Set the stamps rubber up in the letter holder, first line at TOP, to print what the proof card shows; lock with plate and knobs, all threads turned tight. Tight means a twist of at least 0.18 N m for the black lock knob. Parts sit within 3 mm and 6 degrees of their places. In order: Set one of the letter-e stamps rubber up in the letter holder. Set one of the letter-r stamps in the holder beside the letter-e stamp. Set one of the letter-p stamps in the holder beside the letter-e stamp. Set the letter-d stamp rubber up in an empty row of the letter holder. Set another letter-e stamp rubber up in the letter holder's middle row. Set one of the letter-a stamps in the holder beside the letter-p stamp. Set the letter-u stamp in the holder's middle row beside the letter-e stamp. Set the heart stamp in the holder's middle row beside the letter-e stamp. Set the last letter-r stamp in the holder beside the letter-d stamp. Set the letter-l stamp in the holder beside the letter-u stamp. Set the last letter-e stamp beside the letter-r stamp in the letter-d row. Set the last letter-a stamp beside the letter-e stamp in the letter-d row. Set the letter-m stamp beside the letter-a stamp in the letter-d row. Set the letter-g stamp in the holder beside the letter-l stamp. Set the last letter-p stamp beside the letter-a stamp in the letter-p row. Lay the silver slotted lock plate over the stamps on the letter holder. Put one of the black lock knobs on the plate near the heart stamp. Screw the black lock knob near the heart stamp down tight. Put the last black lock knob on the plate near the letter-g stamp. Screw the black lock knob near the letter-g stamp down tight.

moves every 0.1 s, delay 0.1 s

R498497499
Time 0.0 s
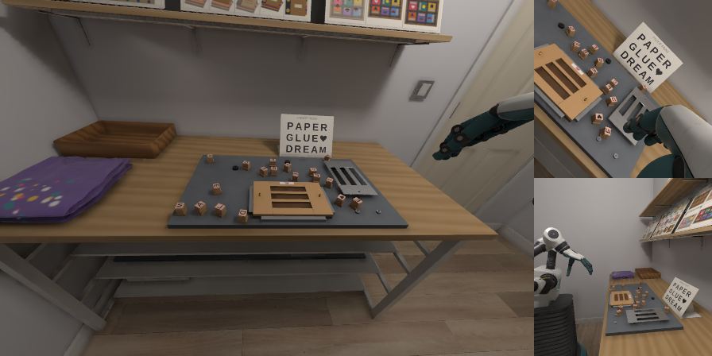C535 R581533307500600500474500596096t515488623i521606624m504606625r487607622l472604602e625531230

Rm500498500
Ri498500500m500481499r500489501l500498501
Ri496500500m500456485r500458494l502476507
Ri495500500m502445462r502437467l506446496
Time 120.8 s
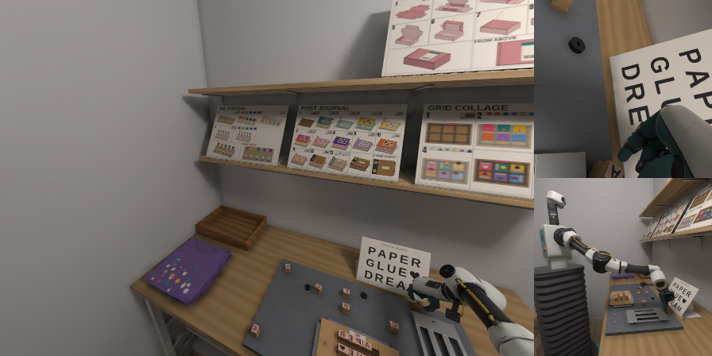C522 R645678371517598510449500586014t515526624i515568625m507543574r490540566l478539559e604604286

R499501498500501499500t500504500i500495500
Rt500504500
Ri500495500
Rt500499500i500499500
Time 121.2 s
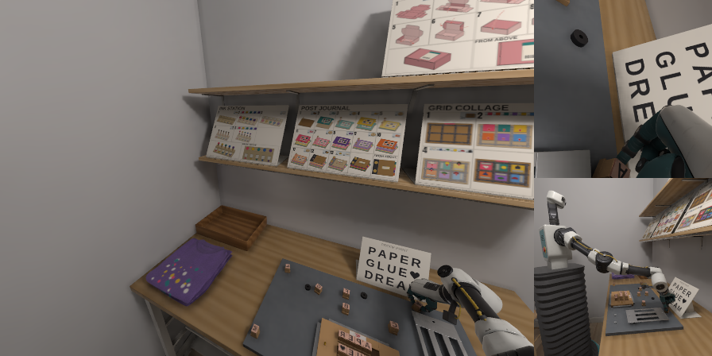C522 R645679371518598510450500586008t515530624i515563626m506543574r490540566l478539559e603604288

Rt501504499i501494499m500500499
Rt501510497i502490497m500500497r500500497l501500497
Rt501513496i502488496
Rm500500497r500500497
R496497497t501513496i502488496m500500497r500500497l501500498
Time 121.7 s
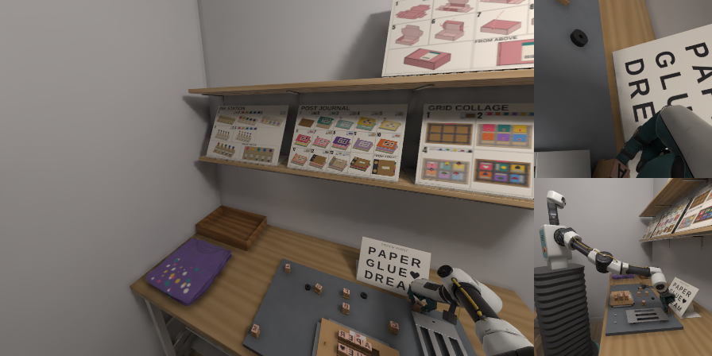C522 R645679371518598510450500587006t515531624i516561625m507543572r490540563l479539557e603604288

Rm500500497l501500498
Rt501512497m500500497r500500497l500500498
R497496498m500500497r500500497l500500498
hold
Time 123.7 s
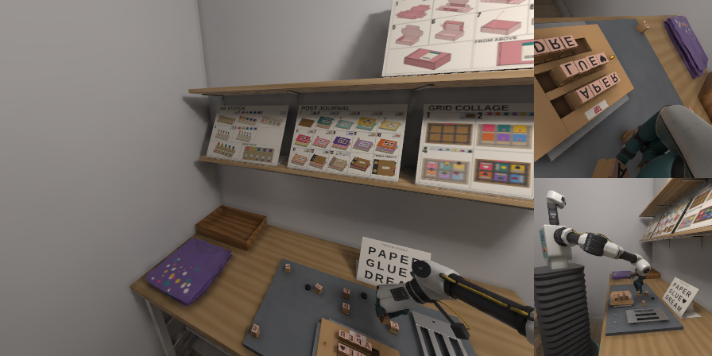C522 R593665349504598521400505493007t515532624i516561625m507545563r490542556l478542551e620581272

R447498468500459499500
R450498467500459499500
R451498466501458499500
R456499468501461499500
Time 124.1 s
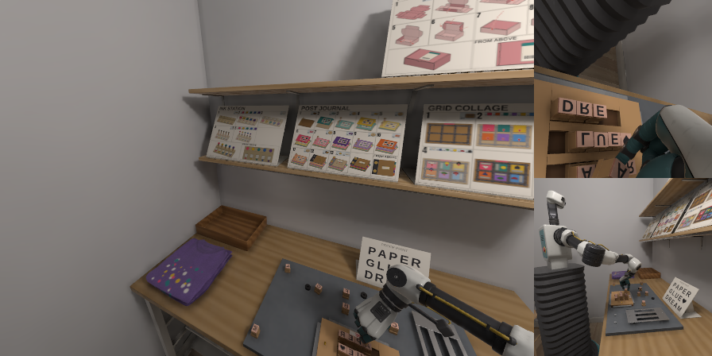C522 R571665334492597521423507436007t515532624i516561625m507545563r490542556l478542551e615597270

R462499471501465499500
R471504477500473499500
R482512486500484500500
R492515494500493500500
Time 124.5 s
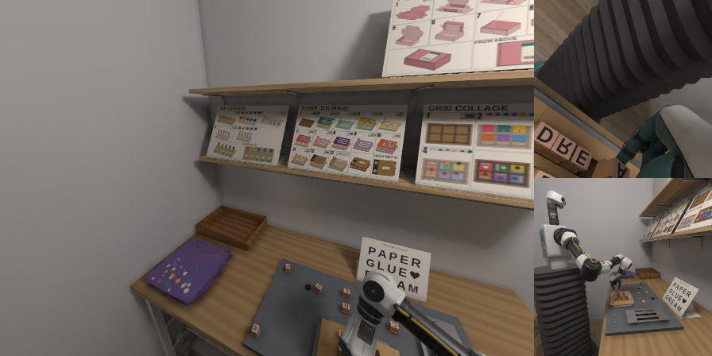C522 R559667324485597518454509412007t515532624i516561625m507545563r490542556l478542551e605616267

R498514498
R499510500
hold
hold
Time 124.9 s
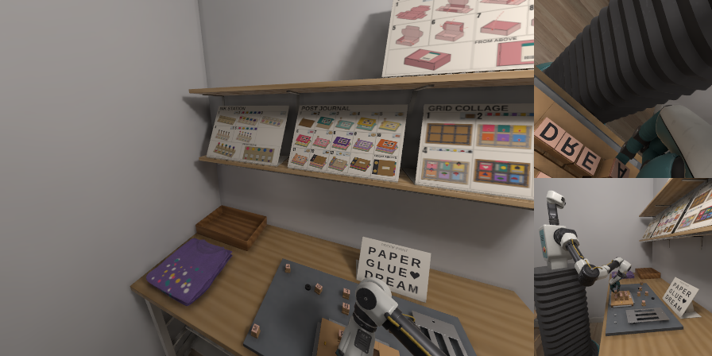C522 R558672324485597517455509411007t515532624i516561625m507545563r490542556l478542551e601621266

hold
R499499500
hold
R500500501
R500501502
R500500502500499500500
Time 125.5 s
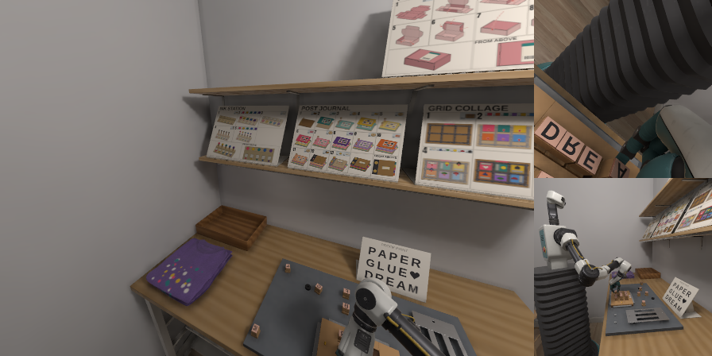C522 R559672324485597517455509411007t515532624i516561625m507545563r490542556l478542551e601621266

Rt502512497r500501500
hold
hold
R499499499
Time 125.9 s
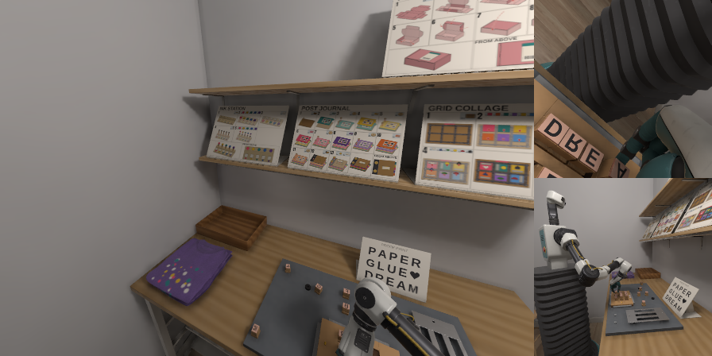C522 R559673325485597517456509411007t516531624i516561625m507545563r490543556l478542551e600621266

R501501498
R503502498500499500500
R503502497500498499500
R500502497
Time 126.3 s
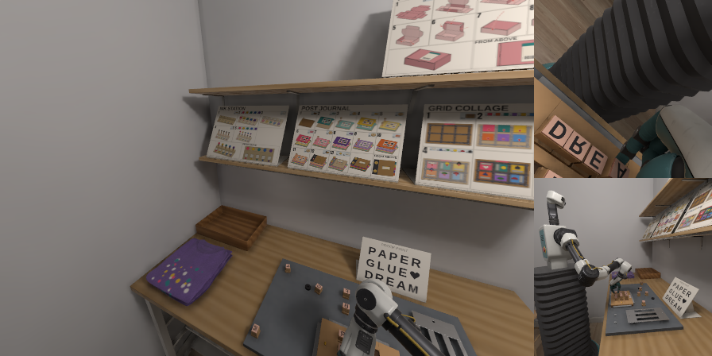C522 R560674324485597517457509410007t516531624i516561625m507545563r490543556l478542551e601621266

R498503497
R498503498499500501500
R499503501496500502500
R500503503494500502500
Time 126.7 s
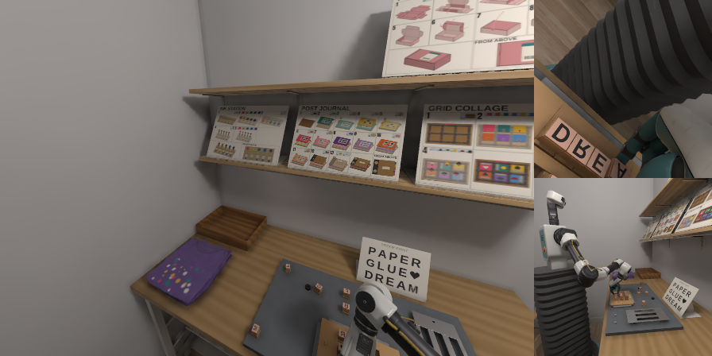C522 R560675323484598515458506410007t516531624i516561625m507545563r490543556l478542551e599623266

R500503503494500502500
R500502502496500502500
hold
hold
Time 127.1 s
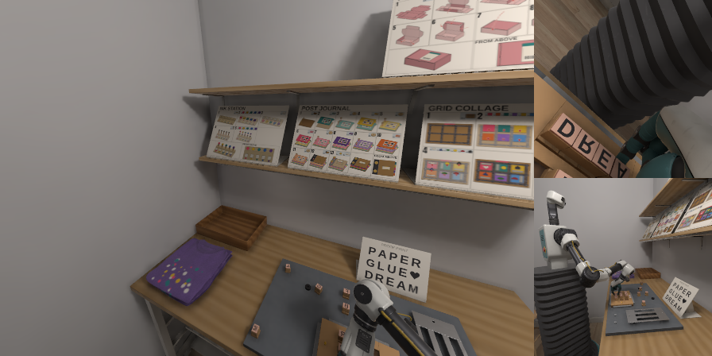C522 R560676324481598508458500409007t516532624i516561625m507545563r490543556l478542551e596625268

R499499500
hold
hold
hold
R499499500
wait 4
R499500499t501506498i500494498
Rt499500500i500499500
Rt500498500i500502500
Rt500496500i500504500
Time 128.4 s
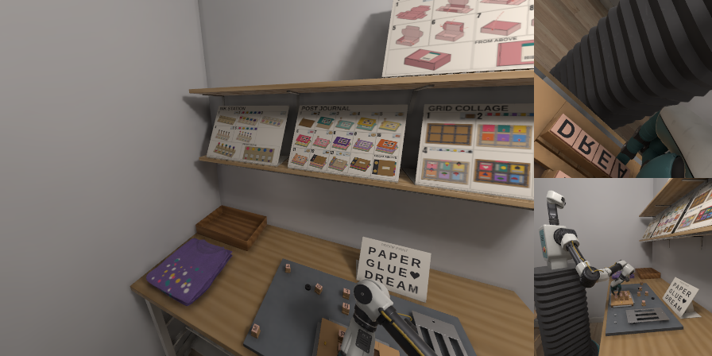C522 R560676324481598509458500409008t515530624i516562625m507545563r490543556l478542551e596624268

Ri500504500
R499497500
R498490500
R497483500499501500500t500497500i500503500m500499502r500499502l500499501
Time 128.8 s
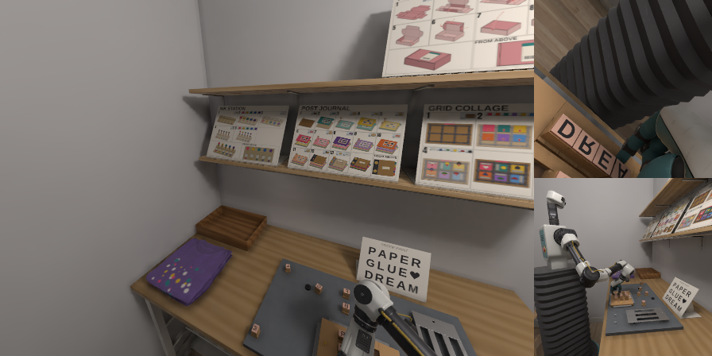C522 R560676324481598509458500409013t515527624i516566626m507545563r490543556l478542551e597624268

R489481503499506499500m500499506r500497503l501498503
R478483508498513497500r500498506l501498506
R462489514497523495500i499501500m500500506r500499504l500499504
R449495519495531493500m499500506r500500503
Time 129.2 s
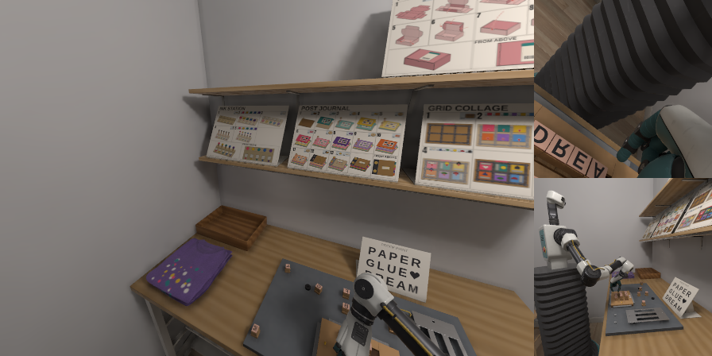C522 R554669326486599509445499416017t515525624i516569625m507543569r490540561l479540555e593626271

R443498522493534493500m500500502r500500502l500500502
R442499524492535494500m500500502r500500502
R442499524492536495500m500500502r500500502
R442499523492537496500r500500502l500500502
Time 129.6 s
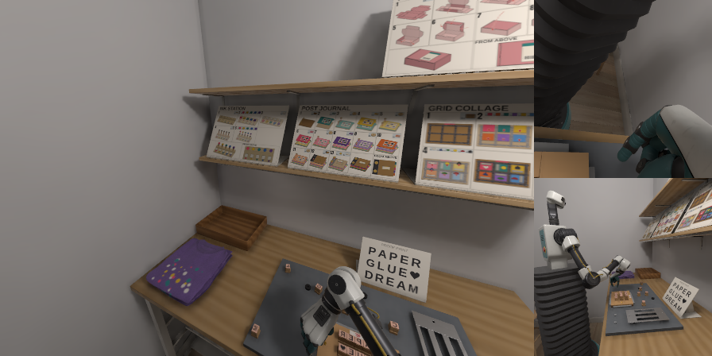C522 R530669335498600501411499454017t515525624i515569626m507543572r490540563l478540558e566639275

R443499523491537497500r500500502
R445499523491536499500
R446499523491535500500l501499501
R451499520492532500500
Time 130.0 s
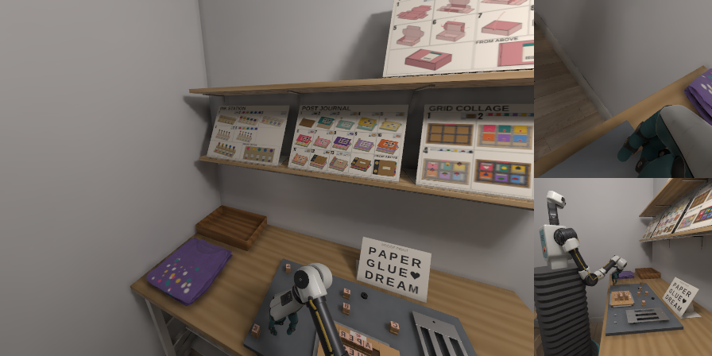C522 R506669344499599487400499507017t515525624i515569626m506543574r490540566l478540559e540642277

R464499514495524501500
R478499509497516501500
R491500504
hold
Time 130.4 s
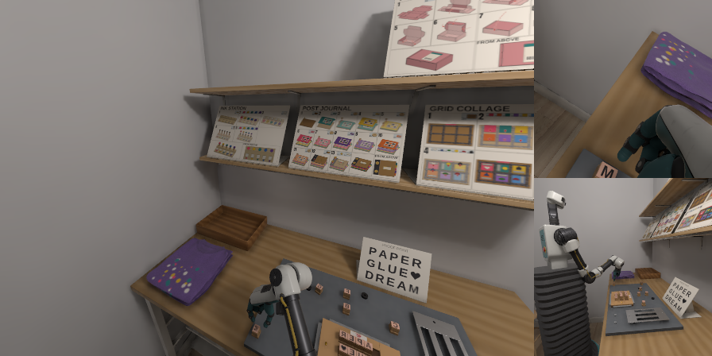C522 R492669350492598480407500537017t515525624i515569626m506543574r490540566l479539560e530641277

R500499499501500500500
hold
hold
hold
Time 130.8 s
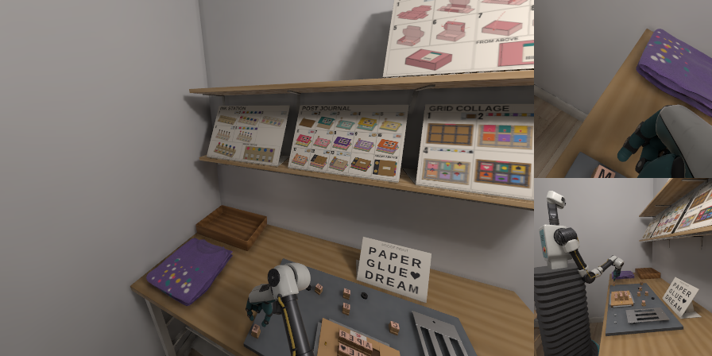C522 R492669350492598481407500538017t515525624i515569626m506543574r490540566l479539560e529641277

R499498498
hold
hold
hold
R497508500
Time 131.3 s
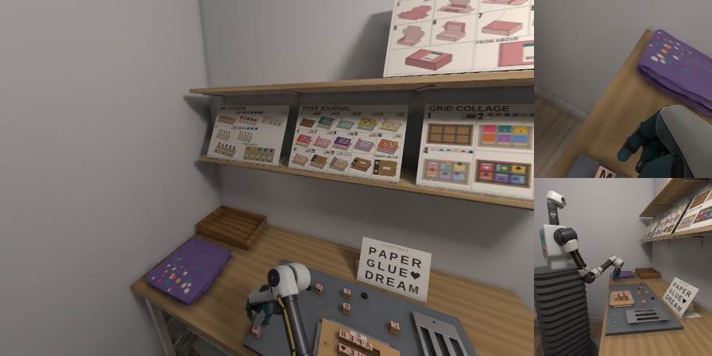C522 R492669350492598481407500538017t515525624i515569626m506543574r490540566l479539560e529641277

R495517500
R495521499
R496519498t500504500i500495500
R497513498
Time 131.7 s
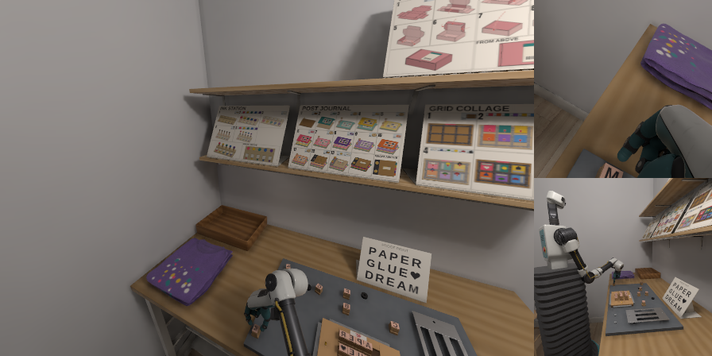C522 R491677350492598480407500538016t515525624i515569626m506543574r490540566l479539560e528641275

R498507498t500504500i500494500
R499503498500501500500t500504500i501494500
Ri501494500
Rt500503500i501494500
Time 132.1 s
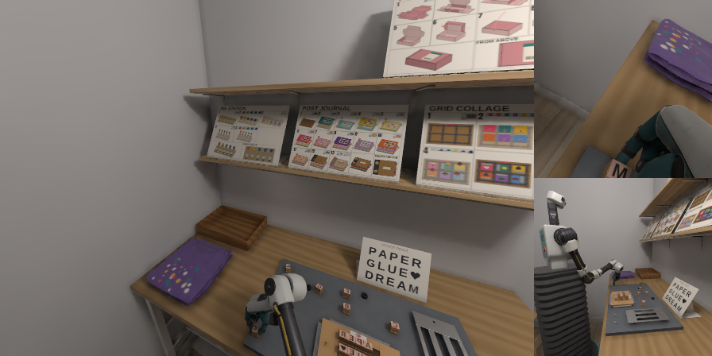C522 R490679350492598480408500538008t515529624i516562626m506543574r490540566l479539560e528641275

Ri500496499
Rt500507498i501492497m500500498r500500498l500501498
Rt501512496i502488495m500500497r500500497l501500497
Rt501513496m500500497
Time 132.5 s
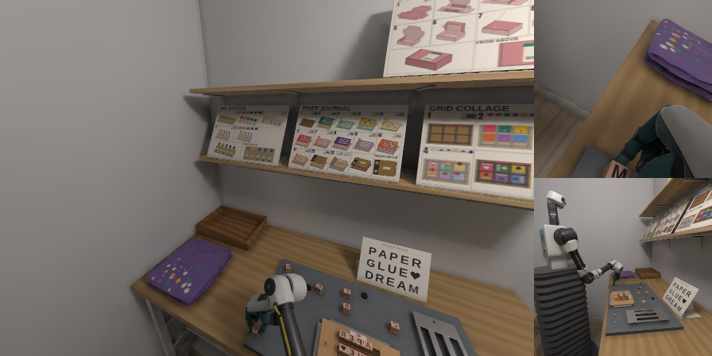C522 R490679350492598480408500538007t515530624i516560625m506543573r490540564l479539558e528641275

R499497499t501514496i502488496m500500497r500500497l501500497
R499494499m500500497r500500497
R499488499m500500497l500500498
R500480499i501487496m500500497r500500497l500500498
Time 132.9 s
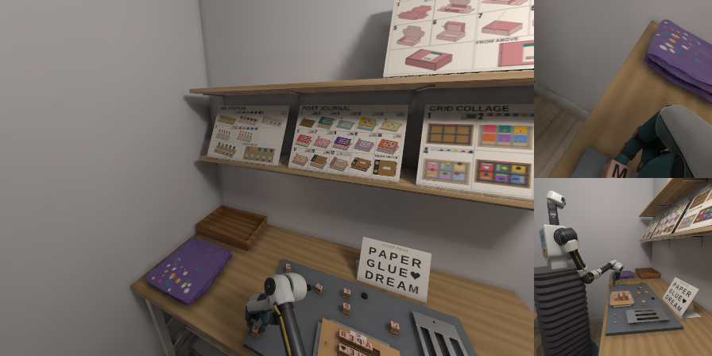C522 R490677349492598480408500538007t515530624i516560625m506544569r491540561l479539555e528641275

R505471497500504499500
R513467494500510499500m500500497r499501497l500501498
R529476488499521499500
R544487483499531498500m500500497l500501498
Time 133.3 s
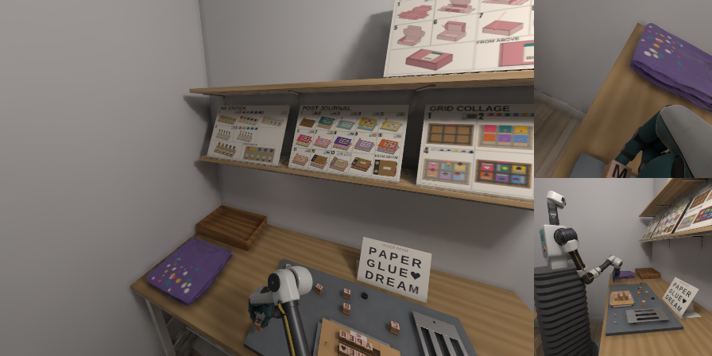C522 R497666347490598482415501553007t515530624i515560626m507544566r490541558l479540553e532643271

R554495478499538498500
R557498476498541499500m500501498r500501499l500501499
R558499476497543499500
R558499477497543498500
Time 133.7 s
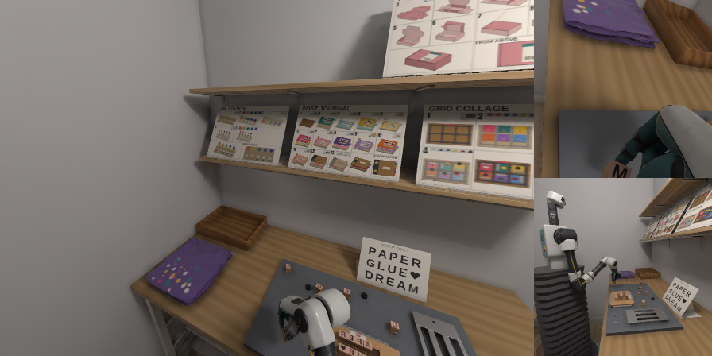C522 R521665339482598487460505592007t515530624i515560626m507545563r490542557l478541552e552647251

R559499477497543498500m500501499r500501499l500501499
R558499478498542499500
R553500480498539500500
R544503483498533500500
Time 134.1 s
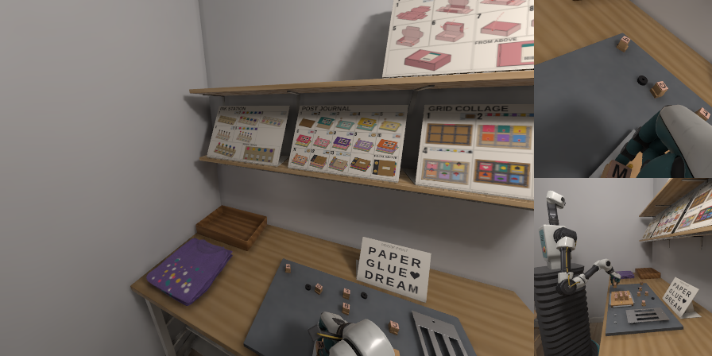C521 R545665330477597496521509597008t515530624i515560626m507545563r490542556l478542551e575639234

R529510489498522499500
R514517495499511499500
R504517499
R500513501
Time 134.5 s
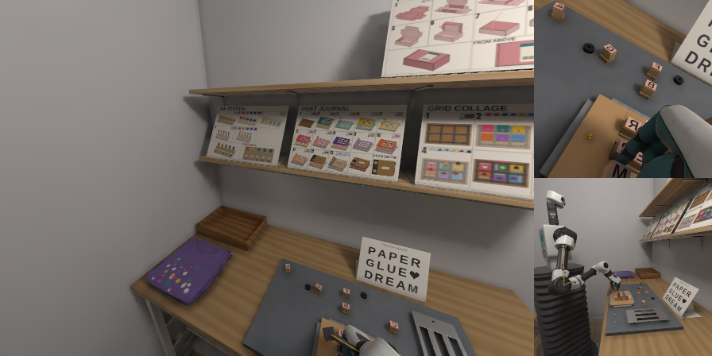C521 R554670327477597500541510591008t515530624i515560626m507546563r490542556l478542551e581635229

R499507501
hold
hold
hold
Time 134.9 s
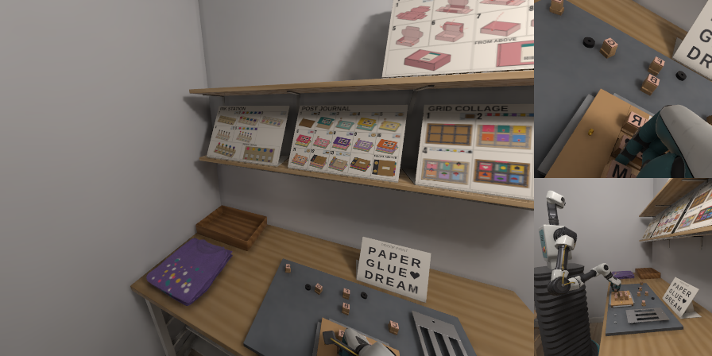C521 R554672327477597500541510591008t515530624i515560626m507546563r490542556l478542551e580636228

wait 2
R498499502
hold
R498499502
hold
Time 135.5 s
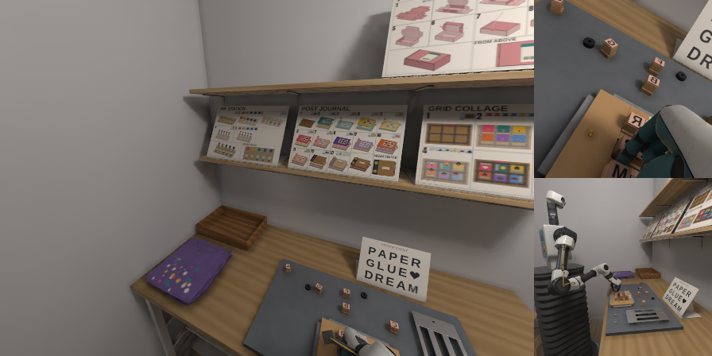C522 R554672327477597500541510591008t515530624i515560626m507546563r490542556l478542551e579636229

hold
hold
R500500500500501500500
R501501499t502513497r500501500
R502502499499501500500
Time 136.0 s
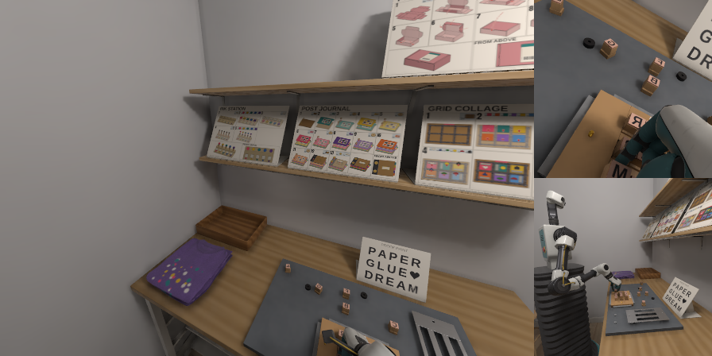C522 R554673327477597500541510591008t515530624i515560626m507546563r490542556l478542551e580636229

R502503500
R501504502
R500504503501500500500
R498503501503500499500
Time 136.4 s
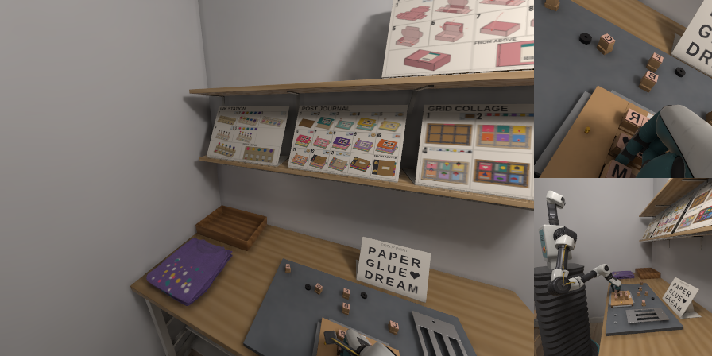C522 R555675327477597499542510590008t516531624i515560626m507546563r490543556l478542551e581635229

R497502498505500497500
R497503497506501497500
R498503498505500498500
R498502499503500498500
